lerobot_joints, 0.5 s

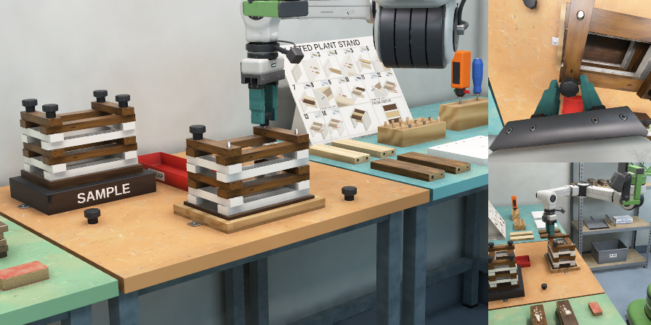R joints 53 92 -90 90 -88 90 -168, 829 -48 977, 0 0 -100, -43 90 0, 38. Torso joints 383. Base. Camera -577 856 1280, 83 -50 -23, -52 -85 -3
{"j1.pos": 52.6, "j2.pos": 92.2, "j3.pos": -89.7, "j4.pos": 90.5, "j5.pos": -87.8, "j6.pos": 90.1, "j7.pos": -167.7, "grip.pos": 40, "t1.pos": 382.6, "forward.pos": 0.0, "left.pos": 0.0, "turn_left.pos": 0.0}

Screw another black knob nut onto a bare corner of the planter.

{"j1.pos": 52.6, "j2.pos": 92.1, "j3.pos": -89.7, "j4.pos": 90.4, "j5.pos": -87.8, "j6.pos": 90.1, "j7.pos": -167.8, "grip.pos": 1, "t1.pos": 382.6, "forward.pos": 0.0, "left.pos": 0.0, "turn_left.pos": 0.0}
